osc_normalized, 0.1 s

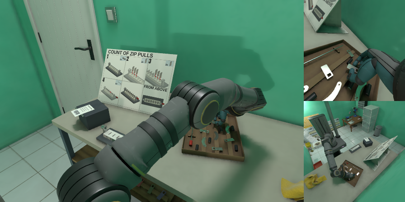R 631 -35 27, -16 30 -94, 84 54 3, 5, tips 15 26 90, 15 49 92, 6 37 56. Base. Camera -45 -219 507, 70 53 -48, 58 -81 -5

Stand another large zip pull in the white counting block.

[-0.025, 0.036, 0.053, 0.000, 0.000, 0.000, 1.00, 0.000, 0.000, 0.000, 0.000, 0.000, 0.000, 0.000, 0.000, 0.000, 0.000, 0.000, 0.000]
